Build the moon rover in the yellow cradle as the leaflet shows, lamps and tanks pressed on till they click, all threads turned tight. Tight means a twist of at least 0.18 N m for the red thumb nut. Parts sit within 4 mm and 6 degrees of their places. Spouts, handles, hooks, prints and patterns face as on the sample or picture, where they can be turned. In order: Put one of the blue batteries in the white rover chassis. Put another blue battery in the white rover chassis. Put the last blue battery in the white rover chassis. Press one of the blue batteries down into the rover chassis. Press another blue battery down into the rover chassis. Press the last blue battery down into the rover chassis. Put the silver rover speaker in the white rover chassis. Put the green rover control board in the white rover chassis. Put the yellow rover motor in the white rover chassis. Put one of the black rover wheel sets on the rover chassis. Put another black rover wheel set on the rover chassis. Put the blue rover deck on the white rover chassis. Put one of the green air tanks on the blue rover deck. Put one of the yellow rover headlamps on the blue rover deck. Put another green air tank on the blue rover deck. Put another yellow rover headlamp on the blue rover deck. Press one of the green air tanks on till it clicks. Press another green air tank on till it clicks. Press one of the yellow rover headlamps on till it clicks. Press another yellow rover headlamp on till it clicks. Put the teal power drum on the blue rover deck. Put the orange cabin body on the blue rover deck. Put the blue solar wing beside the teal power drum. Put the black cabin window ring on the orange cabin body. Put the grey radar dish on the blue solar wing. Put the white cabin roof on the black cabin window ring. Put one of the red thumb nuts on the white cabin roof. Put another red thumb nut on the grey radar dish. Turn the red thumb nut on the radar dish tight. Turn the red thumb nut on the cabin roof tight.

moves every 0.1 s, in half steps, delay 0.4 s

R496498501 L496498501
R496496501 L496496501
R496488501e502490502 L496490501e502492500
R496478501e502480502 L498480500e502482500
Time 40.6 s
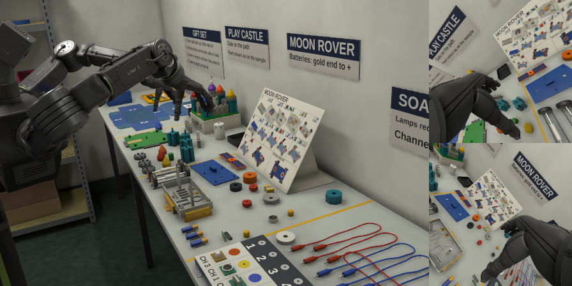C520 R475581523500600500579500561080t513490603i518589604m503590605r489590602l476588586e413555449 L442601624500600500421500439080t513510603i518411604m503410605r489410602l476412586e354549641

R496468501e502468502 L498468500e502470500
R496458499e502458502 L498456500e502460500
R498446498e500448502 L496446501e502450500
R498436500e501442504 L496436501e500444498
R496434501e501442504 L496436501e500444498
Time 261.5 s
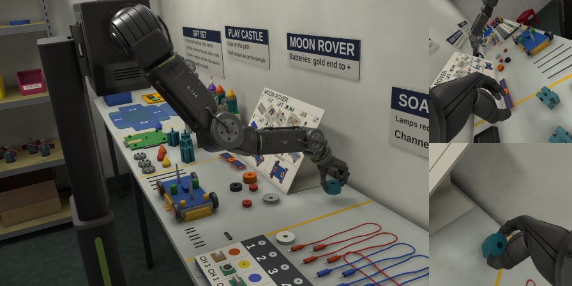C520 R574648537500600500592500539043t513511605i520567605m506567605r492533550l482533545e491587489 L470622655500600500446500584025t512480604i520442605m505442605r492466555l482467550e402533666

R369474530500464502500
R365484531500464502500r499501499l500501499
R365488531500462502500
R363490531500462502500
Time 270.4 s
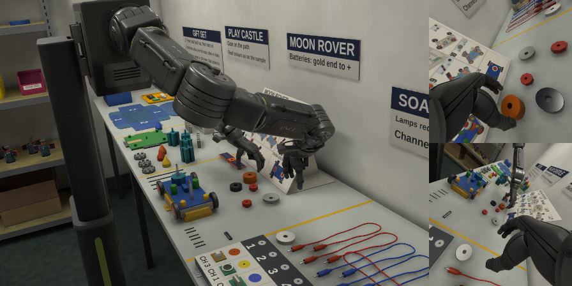C520 R538622488500600500478500598053t513506605i520572605m505572605r492533556l482532550e488547431 L514654584499600500407499537059t513497605i520425605m505425605r492466555l482467550e441576635

hold
L498498502
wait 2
L496502503
L496516503498500498500
L496530503
L496538501
L496536501t500497500i500504500m500503500
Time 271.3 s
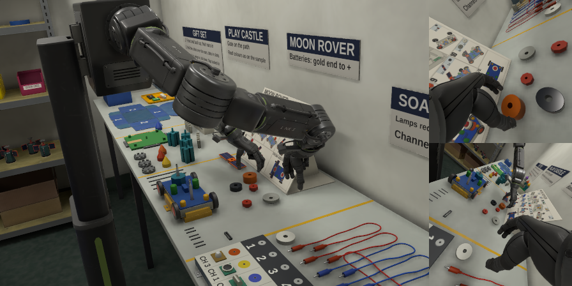C520 R538622488500600500479500598053t513506605i520572605m505572605r492533556l482532550e489547431 L514654584499600500407499537059t513497605i520425605m505425605r492466555l482467550e441576635

L496528501t500492500i500506500m500508500
L498518500t500490500i500506500m500510500
Lt500496500i500505500m500505500
Lt500501500i500505500m500504500
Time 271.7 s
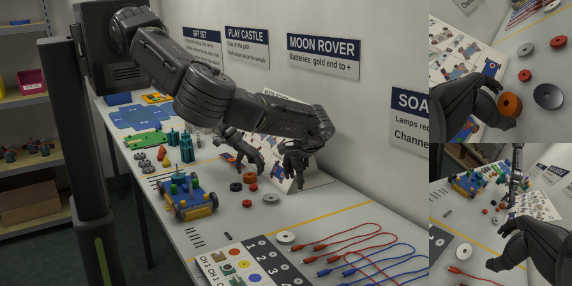C520 R538622488500600500479500598053t513506605i520572605m505572605r492533556l482532550e488547431 L514659584500600499407500537058t513496605i520425605m505425605r492466555l482467550e441578633

Lt500496500i500502500m500502500
Lt501488499i500503500m500504499r500500498l501499498
Lt501482498i499505500m500505499
Lt501485498r500500497
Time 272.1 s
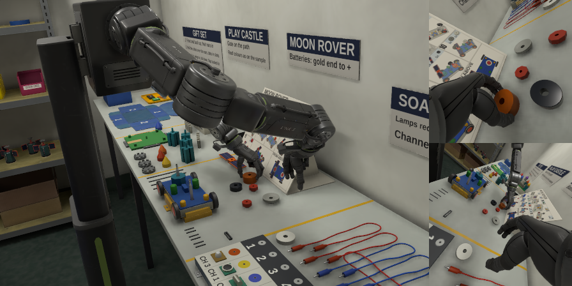C520 R538622488500600500479500598053t513506605i520572605m505572605r492533556l482532550e488547431 L514662584500600499407500537045t513491605i520432605m505433605r492466555l482467550e441579631

Lt500484497i499509499m500509498l500500498
Lr500500498
Lr500500498l500500498
Lt501485498r500500498l500500498
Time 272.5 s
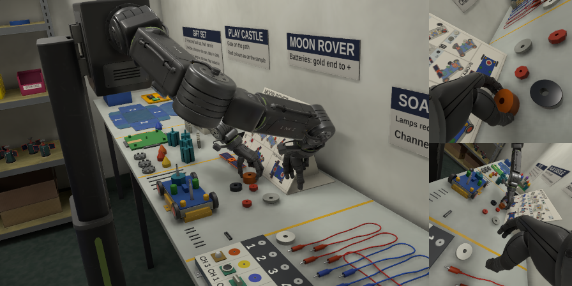C520 R538622488500600500479500598053t513506605i520572605m505572605r492533556l482532550e489547431 L514662584500600499407500537043t513488605i520432605m505433605r492466553l482467548e441579631

L496486501e505490509
L494464499500502500500r500500498l500499498
L484434490500504500500
L472408476500508500500
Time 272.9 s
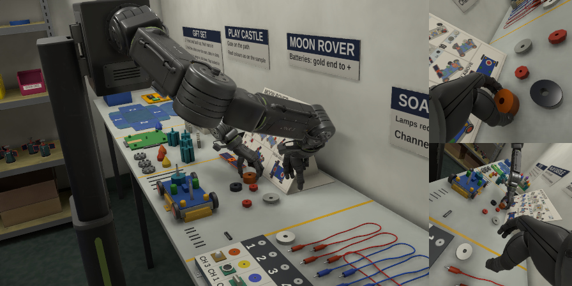C520 R538622488500600500479500598053t513506605i520572605m505572605r492533556l482532550e489547431 L514662584500600499407500537042t513488604i520433605m505433605r492467551l482466546e441579631

L451400454500514500500r499499499l500499499
L433406437500522500500
L416424421500526500500
L407442412500530500500e489498510
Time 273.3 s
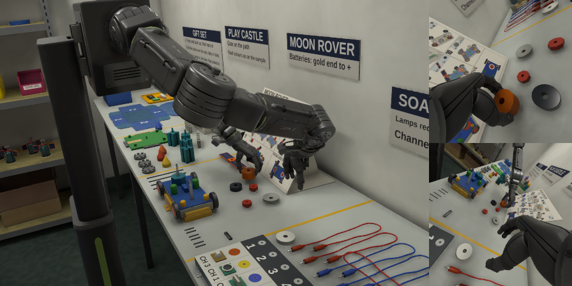C520 R538622488500600500479500598053t513506605i520572605m505572605r492533556l482532550e489547431 L512653583500600500408500539042t513488604i520433605m505434605r492467549l482466544e440576636

L402454406500532500500m500508498r500499499e492504499
L400460403500532502500e497510490
L400462403498532502500e500516482
L398462403498532502500e503520475
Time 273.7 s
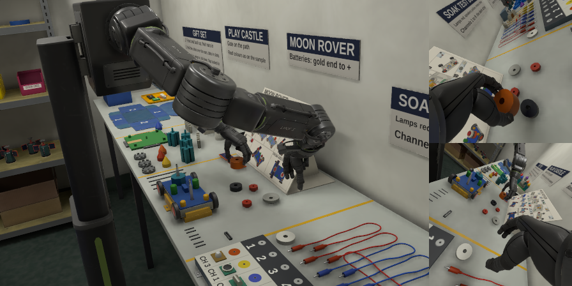C520 R538622488500600500479500598053t513506605i520572605m505572605r492533556l482532550e488547431 L500639571501600500414500551042t513488604i520433605m505434605r491466548l482465543e436574640

L398464403498532500500e506524469
L400466403500532500500
L412474415500528500500
L430486435500522500500
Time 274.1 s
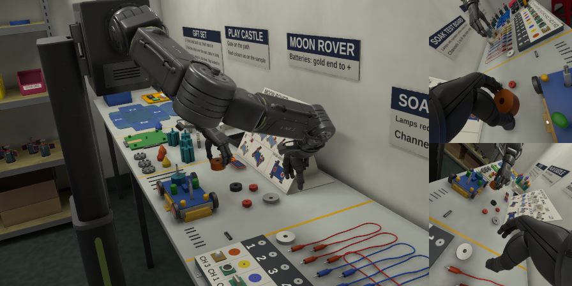C520 R538622488500600500479500598053t513506605i520572605m505572605r492533556l482532550e489547431 L484633555500600500424500565042t513488604i520433605m505434605r491465547l482465543e436576638

L454496458500514500500
L472500476498508502500
L484502488
hold
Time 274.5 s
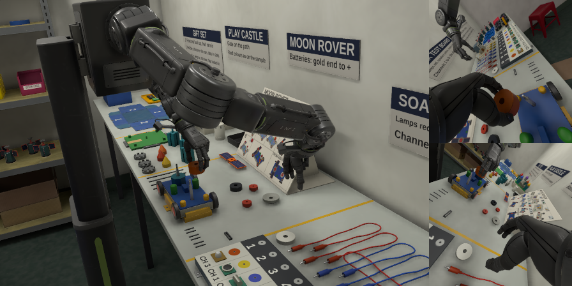C520 R538622488500600500479500598053t513506605i520572605m505572605r492533556l482532550e489547431 L469628541500600500436500577042t513488604i520433605m505434605r491465547l482465543e436581632

L496500499500502500500
hold
hold
hold
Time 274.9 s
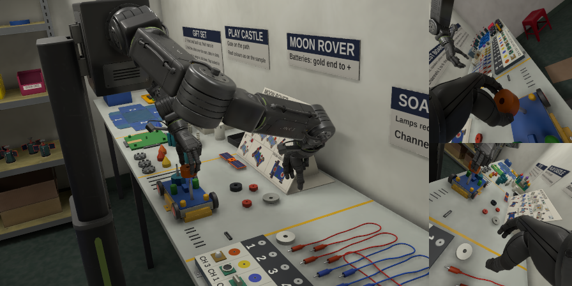C520 R538622488500600500479500598053t513506605i520572605m505572605r492533556l482532550e489547431 L466629537499600500439500579042t513488604i520433605m505434605r491465547l482465543e436582630

L498514500
L498530500
L498544500
L498550500
L498554502
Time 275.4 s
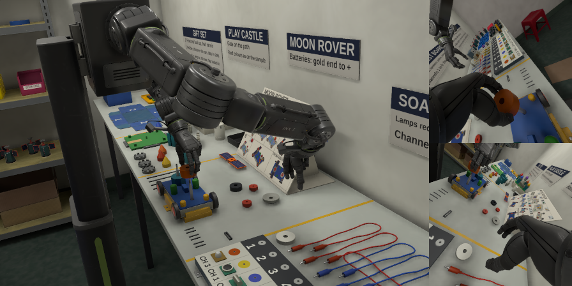C520 R538622488500600500479500598053t513506605i520572605m505572605r492533556l482532550e489547431 L466629537500600500439500579042t513488604i520433605m505434605r491465547l482465543e436582630

L496554503
L496554503e493508491
L496554501e494508489
L498548500e497506490
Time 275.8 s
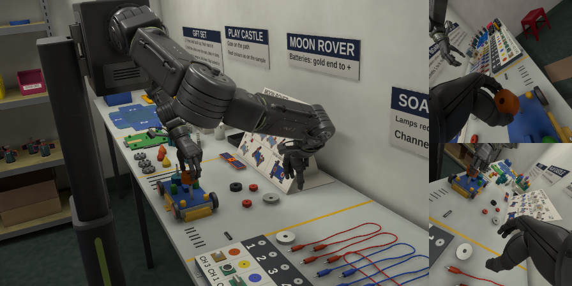C520 R538622488500600500479500598053t513506605i520572605m505572605r492533556l482532550e489547431 L466636537499600500439499579042t513488604i520433605m505434605r491465547l482465543e434584628

L498538502
L498526502
L496516503
hold
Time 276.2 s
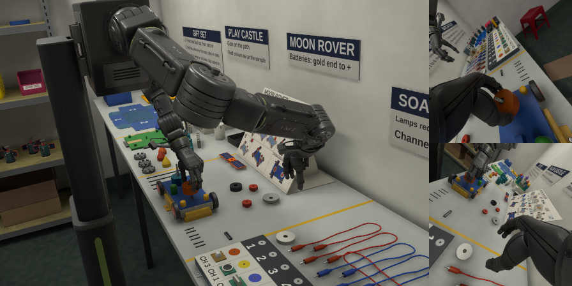C520 R538622488500600500479500598053t513506605i520572605m505572605r492533556l482532550e489547431 L466645537499600500439500580042t513488604i520433605m505434605r491465547l482465543e433585627

L498502500t501488498i499506499m500506499r500499500
Lt500496500i500502500m500502500
Lt500501500i500499500m500499500r500501500
Lt500501500i500499500m500499500r500501500
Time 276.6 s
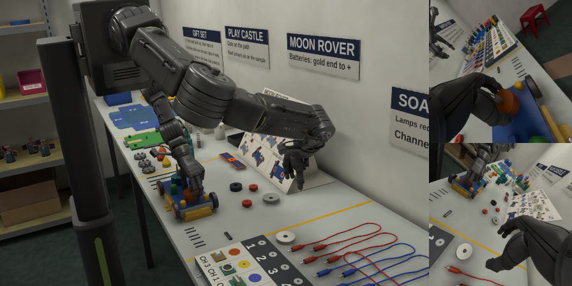C520 R538622488500600500479500598053t513506605i520572605m505572605r492533556l482532550e489547431 L466650537499600500439500580042t513488604i520433605m505434605r491465547l482465543e432586626

Lt500501500i500498500m500498500
Lt500502500i500497500m500498500
Lt500504500i500496500m500496500
Lr500500501l500501501
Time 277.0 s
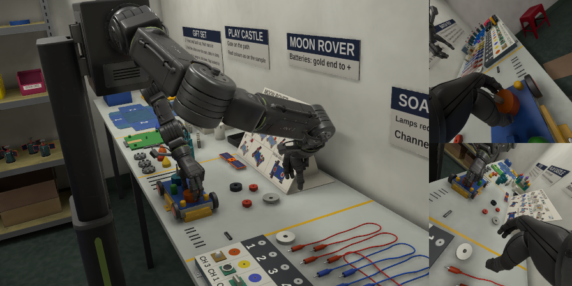C520 R538622488500600500479500598053t513506605i520572605m505572605r492533556l482532550e489547431 L466650537500600500439500579047t512491605i520431605m505432605r492465547l482465543e432586626

Lt500502500i500499500l500500502
Lr500501505l500501503
Lm500499500r500501504
Ll501502504
Lr500500502
hold
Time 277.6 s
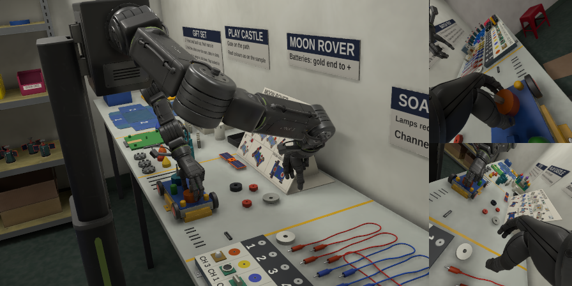C520 R538622488500600500479500598053t513506605i520572605m505572605r492533556l482532550e489547431 L466650537500600500439500579053t512494605i520428605m505428605r492465548l482465544e433586626

Lr500500502l500500502
Lr500500502
hold
L498488502r500500501
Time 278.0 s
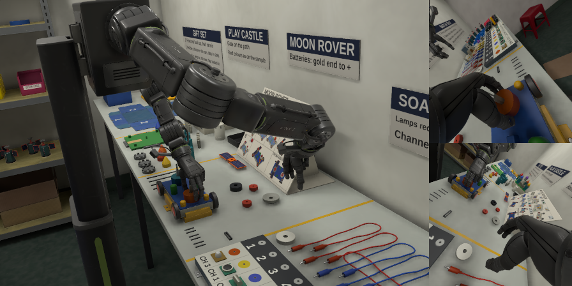C520 R538622488500600500479500598053t513506605i520572605m505572605r492533556l482532550e489547431 L466650537500600500439500579054t512494605i520428605m505428605r492466554l482467549e433586626

L499464506500498500500
L505440524500490500500
L515424552500478500500
L525428581500468498500t500495500i500505500m500505500
L532448603500458498500
L536472614500454500500i500505500m500505500e458464562
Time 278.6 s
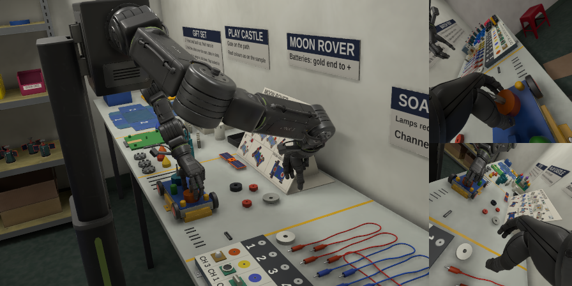C520 R538622488500600500479500598053t513506605i520572605m505572605r492533556l482532550e489547431 L466647538500600500439500579054t512494605i520428605m505428605r492466555l482467550e432585628

L538488618500452500500t500499500i500501500m500501500e457464556
L541496620500450500500t500495500i500503500m500503500l500500499e458464550
L541498620500450500500t500499500i500501500m500502500l501500500
L539500620502450500500t500497500i500502500
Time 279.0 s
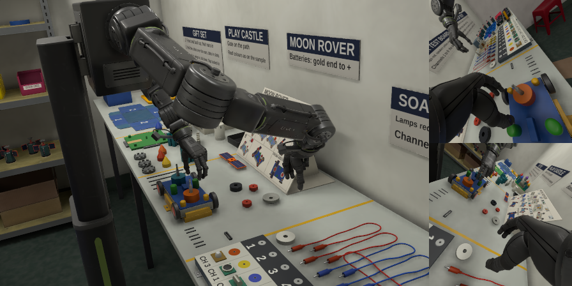C520 R538622488500600500479500598053t513506605i520572605m505572605r492533556l482532550e489547431 L471636551500600500425500566046t512490605i520432605m505432605r492466555l482467550e426580638

L539500620502452500500t500499500i500501500
L539500620502452498500i499500500
L539500622502452498500i500499500
L539500622502450498500
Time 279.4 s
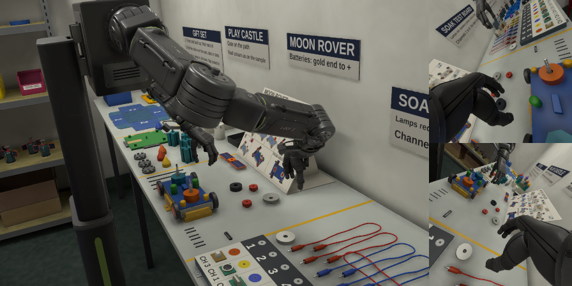C520 R538622488500600500479500598053t513506605i520572605m505572605r492533556l482532550e489547431 L478635570499600499410500543040t513488605i520434605m505434605r492466555l482467550e420574646

L539498620500450500500
L539500620500450500500e493478519
L538500618500450500500e500480516
L539508620502452500500
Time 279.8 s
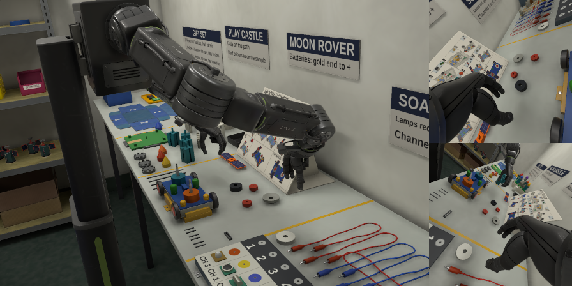C520 R538622488500600500479500598053t513506605i520572605m505572605r492533556l482532550e489547431 L485636590500600500401500516039t513487605i520434605m505435605r492466555l483467550e415569650

L540522618502452500500
L535548606502456500500
L528580585502464498500
L518594558502476498500
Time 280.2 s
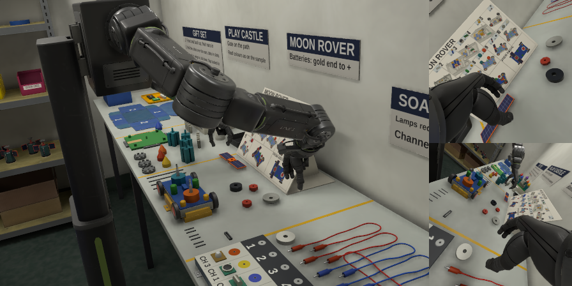C520 R538622488500600500479500598053t513506605i520572605m505572605r492533556l482532550e489547431 L492636610499600499401499487039t513487605i520434605m505435605r492466555l483467550e414566653

L509586533502486500500
L500564514
L499538504
L498518500
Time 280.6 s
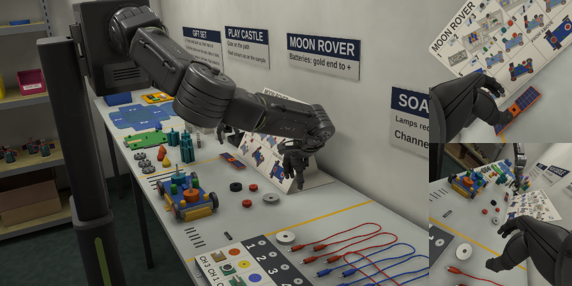C520 R538622488500600500479500598053t513506605i520572605m505572605r492533556l482532550e489547431 L499645627500600499407499464039t513487605i520434605m505435605r492466555l483467550e416570650

hold
L498502498
hold
hold
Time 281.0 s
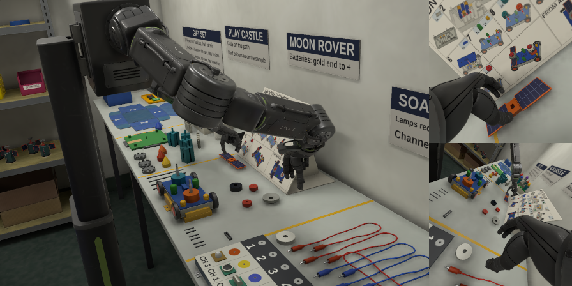C520 R538622488500600500479500598053t513506605i520572605m505572605r492533556l482532550e489547431 L500655630499600500408499460039t513487605i520434605m505435605r492466555l483467550e417574646

hold
L498516498500500498500
L498530498
L498540498e512514482
L498536498t500497500i500503500m500503500
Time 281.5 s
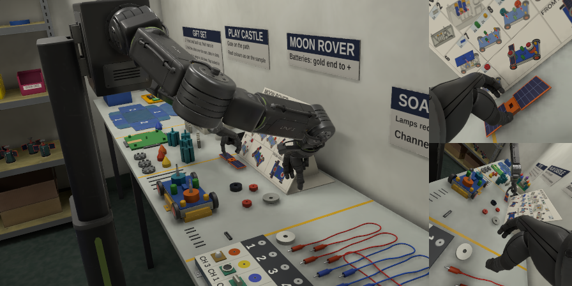C520 R538622488500600500479500598053t513506605i520572605m505572605r492533556l482532550e489547431 L500655630499600500408500460039t513487605i520434605m505435605r492466555l483467550e417574646

L500528498t500495500i500508500m500505500
L498516500t500495500i500510500m500505500
L498508500t500495500i500505500m500505500
Lt500496500i500504500m500505500
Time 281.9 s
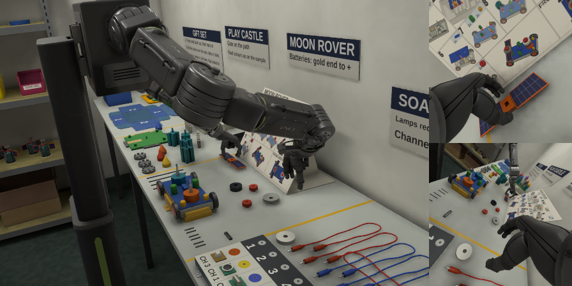C520 R538622488500600500479500598053t513506605i520572605m505572605r492533556l482532550e489547431 L500661629500600500408500460038t513486605i520434605m505435605r492466555l483467550e419576644

Lt500496500m500504500
Lt500496499m500501499
Lt501491498i499505499m500503499r500500498l500500498
Lt501487496i499507498m500505498
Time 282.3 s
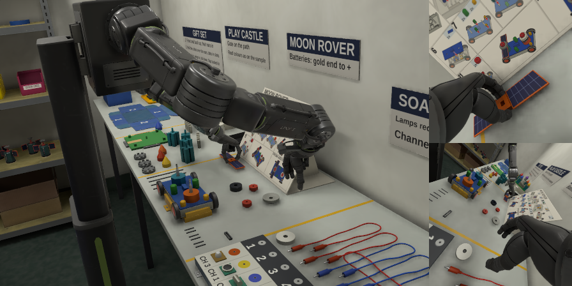C520 R538622488500600500479500598053t513506605i520572605m505572605r492533556l482532550e489547431 L500663629500600500408500460026t513481605i520442605m505442605r492466555l483467550e419577643

Lr500500497l500500498
Lt501487497i499509498m500507498l500500498
Lr500500498
Lr500500498l500500498
L498486500i499507498m500505498r500500498
L498462500
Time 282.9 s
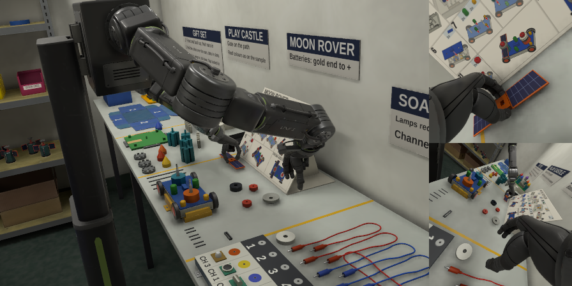C520 R538622488500600500479500598053t513506605i520572605m505572605r492533556l482532550e489547431 L500663629500600500408500460023t513479604i520444605m505442605r492466553l482467548e419577642

L493430493500506500500r500500498l500499498
L483400480500514500500
L471392466500526500500
L459408451498538500500t502487497r500499499l500499499
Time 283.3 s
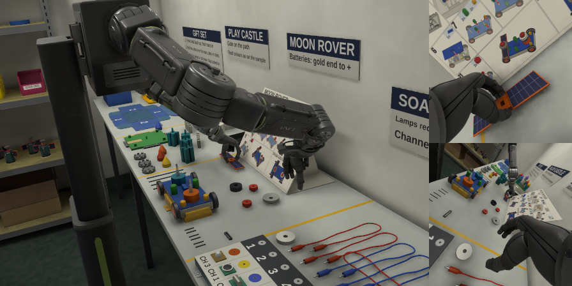C520 R538622488500600500479500598053t513506605i520572605m505572605r492533556l482532550e489547431 L500662629500600500408500460023t512480604i520444605m506443605r492467551l482467546e419576643

L451434440498546500500e473452538
L449458434498548500500l500499499e478462529
L448472432500550500500r500499499e483470521
L446480433500550500500m499505499
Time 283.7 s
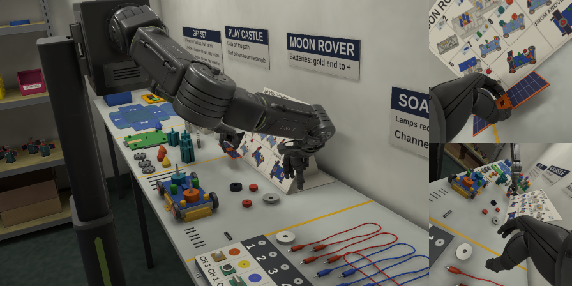C520 R538622488500600500479500598053t513506605i520572605m505572605r492533556l482532550e489547431 L497647626500600500405501468023t512480604i520444605m506443605r492467549l482466544e413568651

L446484433498552500500
L446484433498552500500
L446484433498550500500r499499499
L446484433500550500500
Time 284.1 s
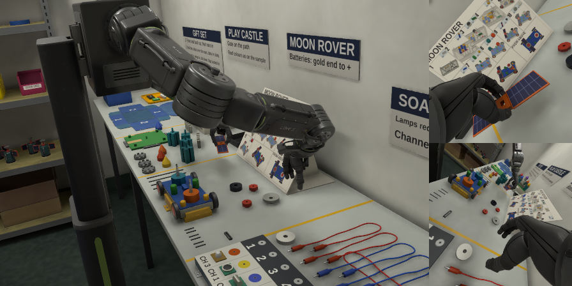C520 R538622488500600500479500598053t513506605i520572605m505572605r492533556l482532550e489547431 L489640615500600500400500495023t513480604i520444605m506443605r492465548l482465543e410563655

L446484433500550500500
L446484433500550502500
L446482433498550502500
L446482433498550502500
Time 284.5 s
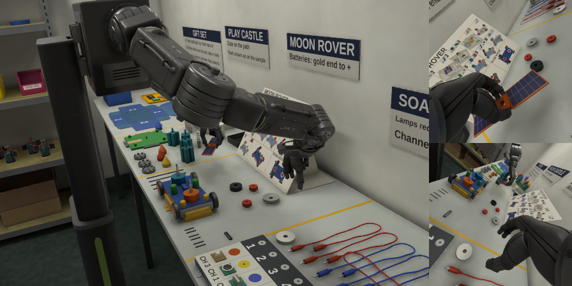C520 R538622488500600500479500598053t513506605i520572605m505572605r492533556l482532550e489547431 L480637604501600500403501524023t513480604i520444605m505443605r492465547l482465543e408560657

L449482434498550500500
L448484432500550500500e527494504
L446484433500550500500e533494504
L447484435500550500500
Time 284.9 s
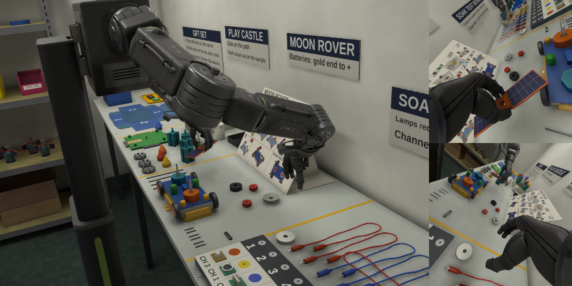C520 R538622488500600500479500598053t513506605i520572605m505572605r492533556l482532550e489547431 L472634593500600500414500551023t513480604i520444605m505443605r491464547l482465543e409558658

L447484435498550500500
L449486434498550500500
L454492442500544500500
L463500455500534502500
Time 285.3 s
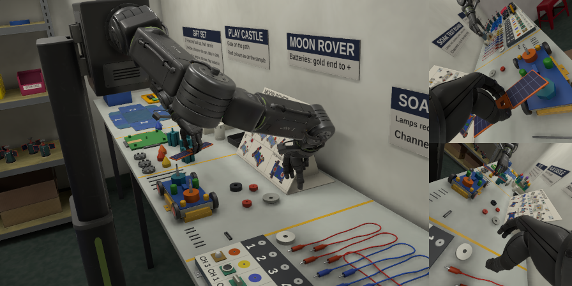C520 R538622488500600500479500598053t513506605i520572605m505572605r492533556l482532550e489547431 L463631582500600500432500573023t513480604i520444605m505443605r491464547l482465543e413557658

L476504469500522502500
L486506484500514502500
L491504493t500488497
L494502497
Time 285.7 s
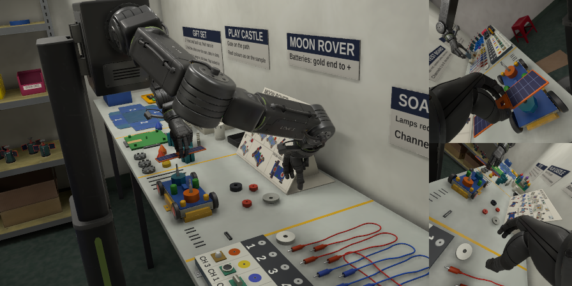C520 R538622488500600500479500598053t513506605i520572605m505572605r492533556l482532550e489547431 L455630572501600500454500589023t513480604i520444605m505443605r491464547l482465543e419559657

hold
hold
hold
L498516498498498498500
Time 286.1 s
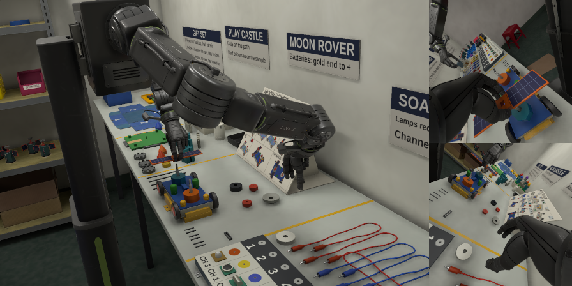C520 R538622488500600500479500598053t513506605i520572605m505572605r492533556l482532550e489547431 L453631569500600500462500592023t512480604i520444605m505443605r491464547l482465543e422560656

L497534496498494498500
L497550496
L498556498500496500500
L498554500
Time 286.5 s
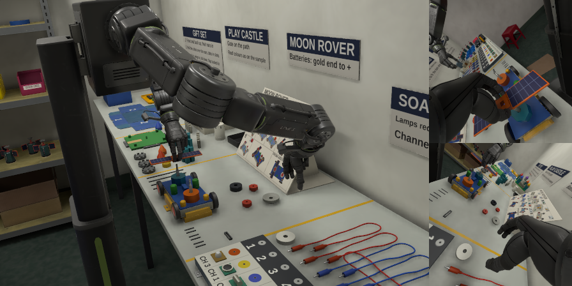C520 R538622488500600500479500598053t513506605i520572605m505572605r492533556l482532550e489547431 L452631568500600500462500592023t512480604i520444605m505443605r491464547l482465543e422560656

L498548500
L498534500
L498522500
hold
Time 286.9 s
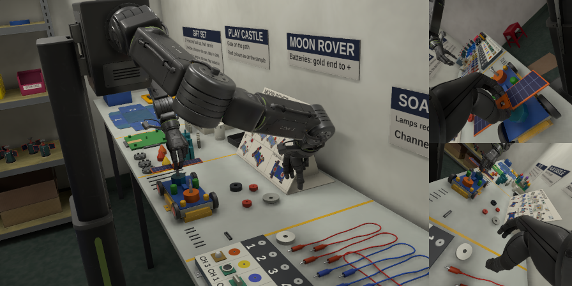C520 R538622488500600500479500598053t513506605i520572605m505572605r492533556l482532550e489547431 L452640568500600500459500591023t512480604i520444605m505443605r491464547l482465543e421565653

Lt502491498i499505498m500504498
Lt501497500i500502500m500501500
Lt500501500i500499500m500499500
Li500499500m500498500
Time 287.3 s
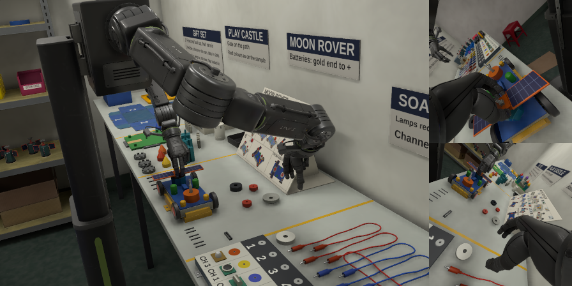C520 R538622488500600500479500598053t513506605i520572605m505572605r492533556l482532550e489547431 L452645568500600500459500591023t512480604i520444605m505443605r491464547l482465543e421567651

Lt500501500i500498500m500498500
Lt500502500i500497500m500497500
Lt500506500i500493500m500494500r500501501l500501501
Lt500507500i500492500m500493500r500502503l500500502
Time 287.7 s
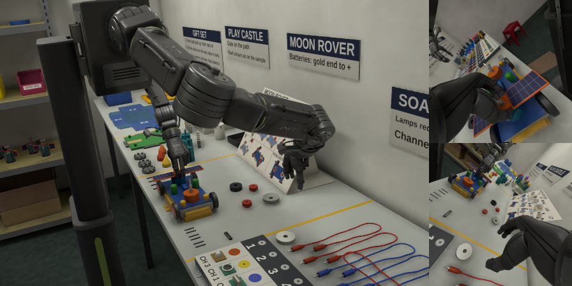C520 R538622488500600500479500598053t513506605i520572605m505572605r492533556l482532550e489547431 L453645568500600500459500591026t512482605i520443605m505442605r491464547l482465543e421567651

Lt500504500r500501505l500502504
Ll500501502
Lr500500502l501501504
Lr500500502l501501503
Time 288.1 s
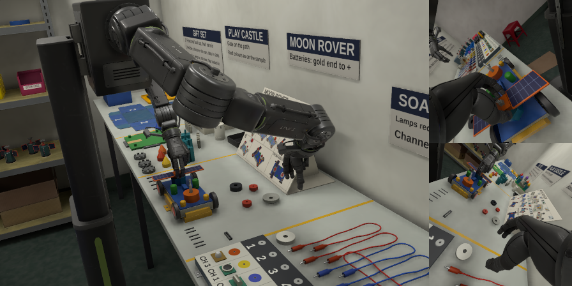C520 R538622488500600500479500598053t513506605i520572605m505572605r492533556l482532550e489547431 L452645568500600500459500591037t512486605i520436606m505436605r491465548l481465544e421567651

Ll501501503
Lr500500502
Lr500500502l500500501
hold
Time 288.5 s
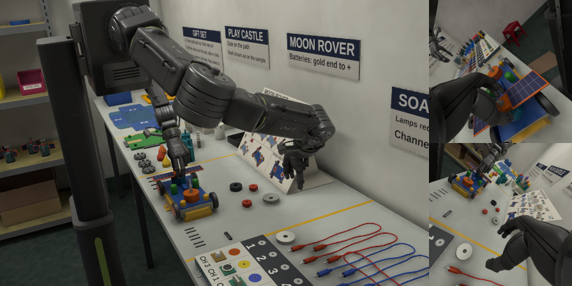C520 R538622488500600500479500598053t513506605i520572605m505572605r492533556l482532550e489547431 L452645568500600500459500591041t512488605i520434605m505434605r491466552l482467548e421567651

hold
R487506522500504500500 L499478504r500500501
R476516546500510500500 L500456512
R460528578500516500500 L505432534500498500500
R451536602500522500500 L508422561
R443542617500524500500 L514430589500496500500
R440544623502526500500 L517444609500494500500
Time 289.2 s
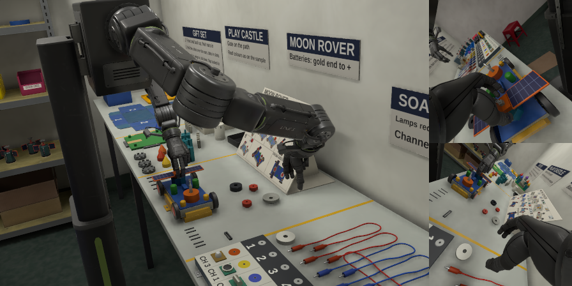C520 R537622490500600500480500598053t513506605i520572605m505572605r492533556l482532550e488548432 L453643568500600500459500591041t512488605i520434605m505434605r491466555l482467550e420565653

R438544626502526500500 L521462620500494500500
R438544626502526498500 L521472626500494500500
R438544626502526498500 L524478630500492500500e461414526
R440544625502526498500 L526480630500492500500e448438515
